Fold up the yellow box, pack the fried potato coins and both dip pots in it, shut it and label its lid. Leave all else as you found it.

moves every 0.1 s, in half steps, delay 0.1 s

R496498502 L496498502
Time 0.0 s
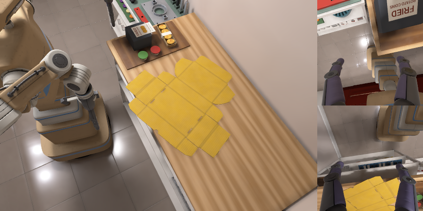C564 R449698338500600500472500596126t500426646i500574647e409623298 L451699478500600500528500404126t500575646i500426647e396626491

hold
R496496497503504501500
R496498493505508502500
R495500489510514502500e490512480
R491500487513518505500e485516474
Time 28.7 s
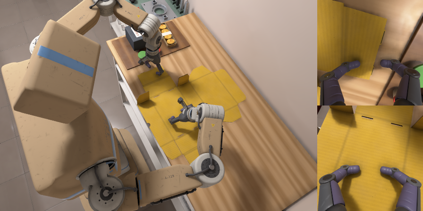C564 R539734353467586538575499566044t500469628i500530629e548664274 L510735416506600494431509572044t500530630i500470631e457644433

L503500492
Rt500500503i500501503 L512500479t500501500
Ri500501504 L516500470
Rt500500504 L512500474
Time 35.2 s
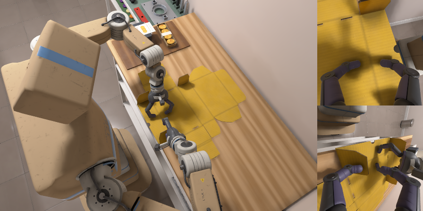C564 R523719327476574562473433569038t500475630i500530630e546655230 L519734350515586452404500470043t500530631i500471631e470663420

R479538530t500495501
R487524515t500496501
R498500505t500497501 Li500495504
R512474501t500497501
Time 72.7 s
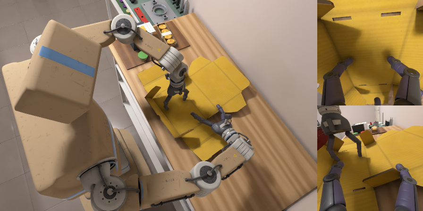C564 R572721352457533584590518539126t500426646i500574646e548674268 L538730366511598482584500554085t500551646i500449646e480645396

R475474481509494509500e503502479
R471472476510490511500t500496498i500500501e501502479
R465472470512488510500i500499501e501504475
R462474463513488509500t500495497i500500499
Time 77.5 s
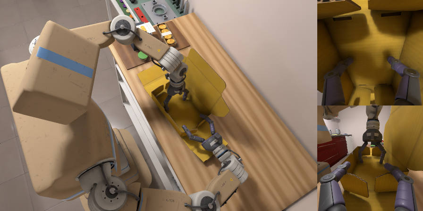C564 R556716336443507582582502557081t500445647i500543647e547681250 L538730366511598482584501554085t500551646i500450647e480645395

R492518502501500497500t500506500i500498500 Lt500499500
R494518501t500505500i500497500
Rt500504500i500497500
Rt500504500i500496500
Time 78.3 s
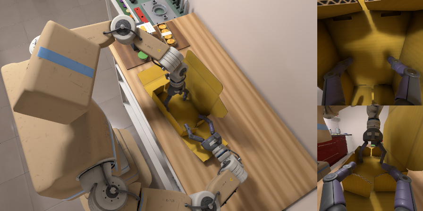C564 R556716336443507582582501557062t500457646i500535647e547681249 L538730366511598482584501554085t500551646i500449647e480645395

L490464507503502496500i500497500
Rt500505500i500497500 L486424518t500501500i500497500
L478402528500502496500t500501500i500501499
L468406540498504496500t500491500i500507500
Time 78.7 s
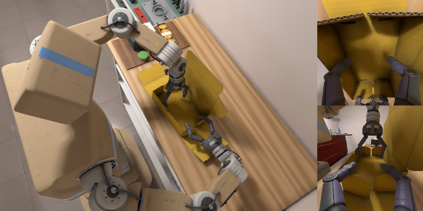C564 R556716336443507582582501557058t500459645i500533646e547682249 L536721368512598483584499554087t500551646i500447647e478640398

L459420553t500488500i500511500
L452434566500504500500i500511500e450450558
L444450576500504500500i500511500e444462567
L439470581498504501500t500498500i500511500e439476572
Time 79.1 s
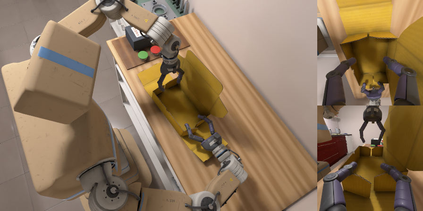C564 R556716336443507582582501557057t500460645i500533646e547682249 L528705379513597482586498551066t500540646i500458647e469628410

L435486585497504499500t500490500i500512500
L435496585t500489500i500512500
L437502584500502500500t500488500i500511500
L438508584500504500500t500495500i500506500
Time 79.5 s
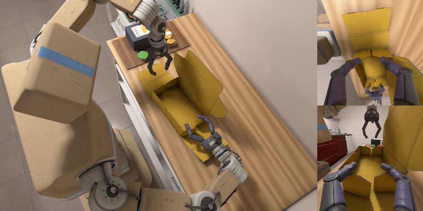C564 R556716336443507582582501557057t500460646i500533646e547682249 L515703396514597480587497550043t500530646i500471647e455625426

L440514583t500495500i500505500
L444524576500502500500t500495499i500508498
L450538567499504498500t500497500i500502500
L459556553t500499500e464528531
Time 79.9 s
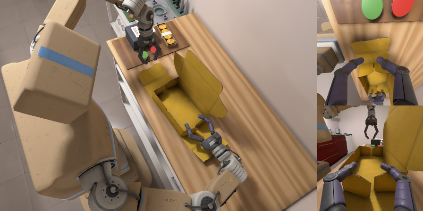C564 R556716337443507582582501557057t500460646i500533646e547681249 L504707413515597480588497548028t500523646i500479646e442628437

L472572538500504500500
Ri500498500 L484580521
L493582508499502498500i500499500
Ri500499500 L496568502499502498500
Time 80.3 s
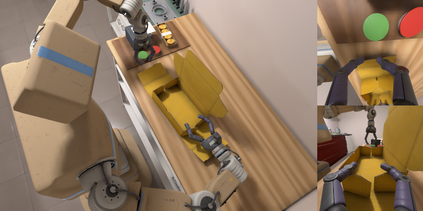C564 R556716337443508582582501557057t500460646i500533646e547681249 L499722420514597479589497546029t500523646i500478647e437635443

L498540501
hold
L499498498
hold
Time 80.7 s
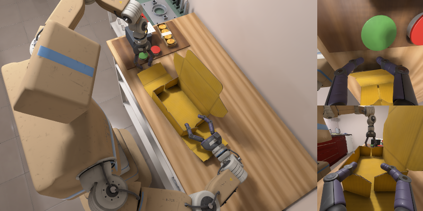C564 R556716337443508582582501557057t500460646i500534646e547681249 L498730421515596478589497545030t500523646i500477647e438641444

hold
hold
L501498497
L503498496
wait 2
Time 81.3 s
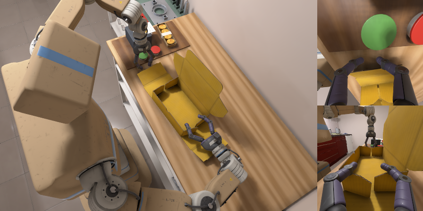C564 R556716337443508582582501557057t500461646i500534646e547681249 L499729420515596478589496545030t500523646i500477647e438640444

hold
L501498493
L505498488
L506498486
L507494488499500498500
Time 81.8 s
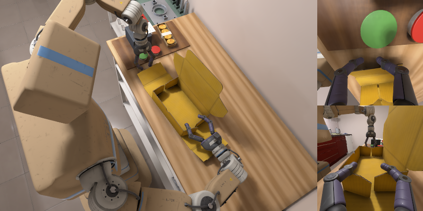C564 R556716337443508582582501557057t500461646i500534646e547681249 L499730419515596478589496545030t500523646i500477647e439641443

L507486488498502496500
L507474488496504495500
L507464488495506494500
L508456485494508492500
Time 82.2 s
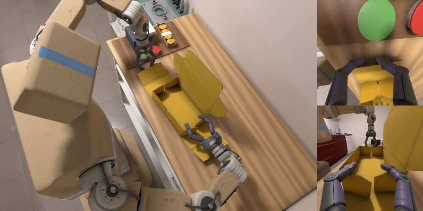C564 R556716337443508582582501557057t500461646i500534646e547681249 L501727417516596477590495544030t500523646i500477647e439640443

L511452481493514490500
L514448480493520486500t500501500
L516454479497524479500
Ri500498500 L519456475502528472500
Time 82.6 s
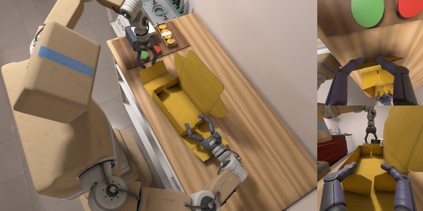C564 R556716337443508582582501557057t500461646i500534646e547682249 L503719414520594471592492537030t500523646i500477647e436637443

Rt500503500i500497500 L522462472509528469500
Rt500504500 L526466467515526466500t500502500i500499499e487486500
L530472465520524464500i500499500
L533476462525524461500t500505501i500497500
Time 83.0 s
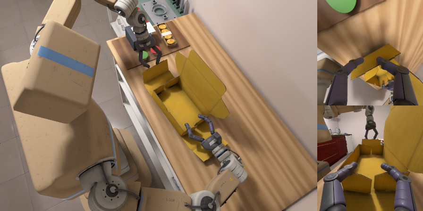C564 R556716337443507582582501557057t500461646i500535646e547681249 L508710408534589470594469516030t500523646i500477647e432635444

L534480461533524462500t500506501
Rt500503500 L536486460538524464500t500509501i500495500
L539490461544524467500t500508501
Rt500502500i500499500 L540492463549524472500t500509500i500495500
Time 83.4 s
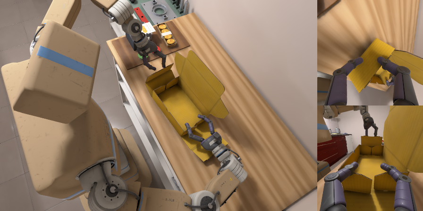C564 R556716337443508582582501557054t500463646i500533646e547682249 L516706401553583482583445491036t500527646i500474647e435632442

Ri500501500 L538494464554526478500t500507500i500497500
Rt500501500 L539496465556526484500t500508500i500496500e578464431
L535494472556524491500e575462421
Ri500501500 L530494479554522496500e566468421
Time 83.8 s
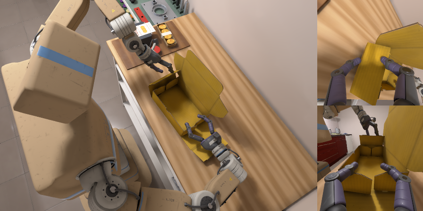C564 R556716337443507582582501557054t500463646i500533646e547682249 L524705395565576500568442456049t500535646i500470647e448627432

L525496479547520500500t500501500e555478426
L523502480539518503500e548486430
Ri500501500 L523504478536516505500t500499500
L523504478533514504500t500499501
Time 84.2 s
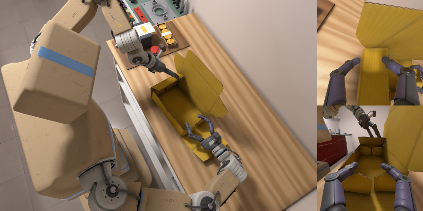C564 R556716337443507582582501557055t500462646i500534646e547682249 L530705391567573515559461430053t500537646i500468647e460622417

L513504485521508503500t500498501
Ri500501500
L498500501t500499500
hold
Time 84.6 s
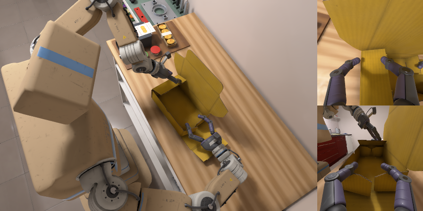C564 R556716337443507582582501557056t500462646i500535646e547682249 L533706388566572522555474421050t500534646i500468647e466621408

L500502500
L504516503498500496500t500499500
L508532503497500495500t500499500
L505542502499498494500
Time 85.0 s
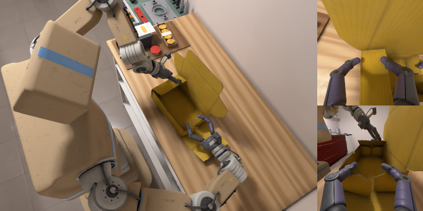C564 R556716337443507582582501557056t500462646i500535646e547682249 L534707388567571522555473421050t500534646i500468647e466622408

L503540496t500499500i500501500
L501536497504498500500t500495499i500507499
L501532497508500503500t500488497i500516496
L499530498513500505500t500479494i500530490
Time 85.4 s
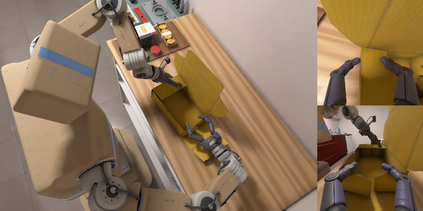C564 R556716337443507582582501557056t500462646i500535646e547682249 L535714388569569523555471421049t500534646i500468647e470628407

L499526498514500506500t500474491i500537485
L498526496515500508500t500481493i500529488
R497516499 L498528492514500511500t500488497i500523493
L499528489512500510500t500499501i500512498
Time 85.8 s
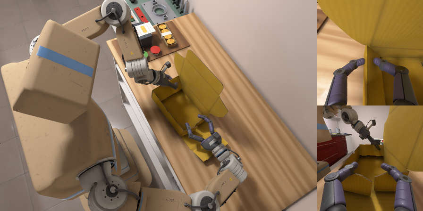C564 R556716337443508582582501557056t500462646i500535646e547682249 L535719389566569530556481419018t500516642i500482642e474632401

L499530489511500508500t500503503i500507501
L501530493511500508500t500505503i500504501e518536478
L499526494511500508500t500502501i500503500e516538483
L498518496508500507500t500498499i500503499
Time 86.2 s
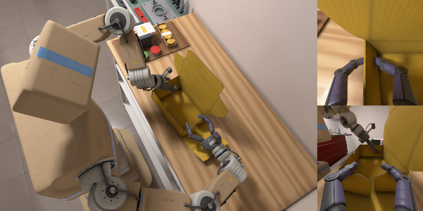C564 R556716337443507582582501557056t500462646i500535646e547682250 L535725389561570537557494418022t500518644i500480645e478636395

L497512499507500505500t500496498i500502498
Rt500501500 L495508503
L494506505
L492502506t500504502i500497502
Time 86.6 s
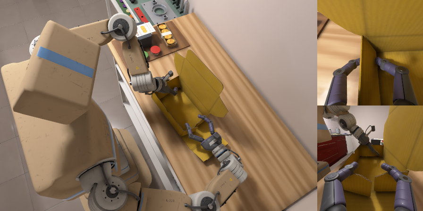C564 R556716337443507582582501557056t500462646i500535646e547682249 L535727388559570541557500418025t500519644i500478645e479639392

L494502505t500500501i500502501
Rt500502500i500499500 Lt500496500i500508499
Lt500489497i500516495
Lt500482493i500524490
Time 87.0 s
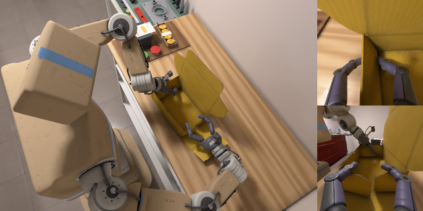C564 R556716337443507582582501557056t500462646i500535646e547682249 L534728389559570541557500418027t500523645i500480645e479639393

Lt500476490i500530485
L495498507
Rt500501500 L493496508t500476490i500530485
Ri500501500 L493496508
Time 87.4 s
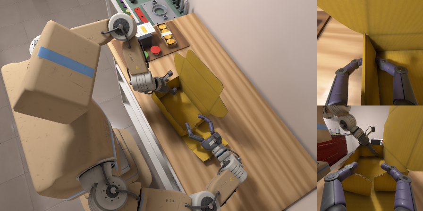C564 R556716337443507582582501557056t500462646i500534646e547682249 L534728389558570541557500418018t500519644i500485644e479640393

Lt500476489i500527486
Li500526487
L497496504
Lt500474487i500529484
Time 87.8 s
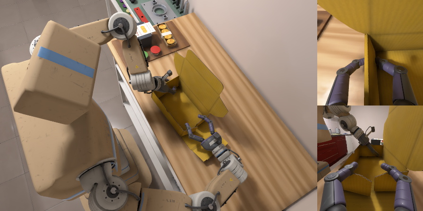C564 R556716337443507582582501557056t500462646i500535646e547682249 L533728390558570541557500418015t500518645i500487643e479639394

Lt500472486i500531482
L497496504499500498500t500471485i500533481
hold
hold
